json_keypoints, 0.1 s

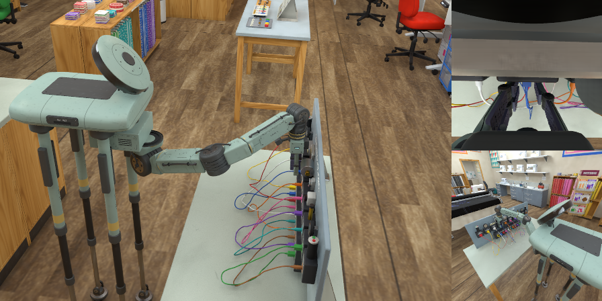R 831 27 214, 8 -1 -100, 2 -100 1, 29. Base. Camera 730 -1613 1259, -10 85 -52, 99 13 3
{"arm": {"points": [821.6, 28.0, 333.9, 830.9, 51.6, 214.0, 832.0, 2.5, 214.5]}, "base": [0.0, 0.0, 0.000]}

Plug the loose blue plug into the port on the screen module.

{"arm": {"points": [807.6, 27.0, 338.9, 816.9, 50.6, 219.0, 818.0, 1.5, 219.5]}, "base": [0.1, 0.0, 0.000]}
